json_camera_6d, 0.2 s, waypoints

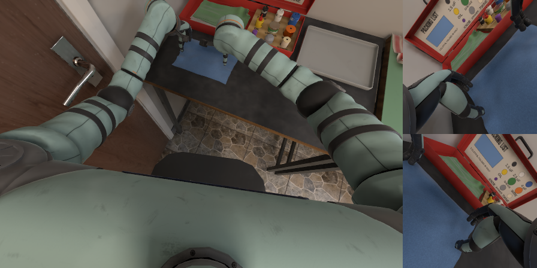R 106 -308 620, 2 30 95, 41 -87 26, 47, tips 13 9 104, 18 69 106, 3 69 105. L -66 -376 644, 2 29 96, -41 87 -26, 48, tips 12 -9 104, 18 -70 105, 4 -69 105. Base. Head 8 66. Camera 547, -2 -30 -96
{"right": {"position": [0.106, -0.308, 0.620], "rotation": [-0.910, -0.390, 0.138, 0.414, -0.872, 0.263], "gripper": 0.047, "thumb": [0.013, 0.009, 0.104], "index": [0.018, 0.069, 0.106], "middle": [0.003, 0.069, 0.105]}, "left": {"position": [-0.066, -0.376, 0.644], "rotation": [0.911, 0.390, -0.137, -0.413, 0.873, -0.258], "gripper": 0.048, "thumb": [0.012, -0.009, 0.104], "index": [0.018, -0.070, 0.105], "middle": [0.004, -0.069, 0.105]}, "base": [0.000, 0.000, 0.000], "head": [0.140, 1.152]}

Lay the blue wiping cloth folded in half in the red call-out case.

{"right": {"position": [0.115, -0.325, 0.630], "rotation": [-0.911, -0.391, 0.135, 0.413, -0.873, 0.260], "gripper": 0.048, "thumb": [0.013, 0.009, 0.104], "index": [0.018, 0.069, 0.106], "middle": [0.003, 0.070, 0.105]}, "left": {"position": [-0.057, -0.393, 0.654], "rotation": [0.911, 0.390, -0.135, -0.412, 0.875, -0.254], "gripper": 0.048, "thumb": [0.013, -0.009, 0.104], "index": [0.018, -0.069, 0.105], "middle": [0.003, -0.069, 0.105]}, "base": [0.000, 0.000, 0.000], "head": [0.140, 1.151]}
